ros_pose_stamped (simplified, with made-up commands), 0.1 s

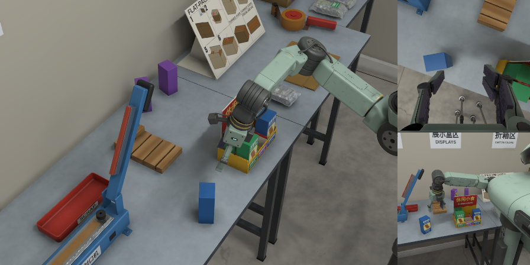R 642 323 985, 27 9 -96, 34 -94 1, 78. Base. Camera 127 1309 2098, 38 -63 -68, -85 -53 1
pose: {position: {x: 0.6425, y: 0.3232, z: 0.9847}, orientation: {x: -0.975, y: -0.171, z: -0.141, w: 0.021}}
gripper: {position: 0.0784}
base: {forward: 0.0000, left: 0.0000, turn_left: 0.000}

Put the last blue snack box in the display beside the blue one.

pose: {position: {x: 0.6418, y: 0.3731, z: 0.9843}, orientation: {x: -0.964, y: -0.224, z: -0.143, w: 0.031}}
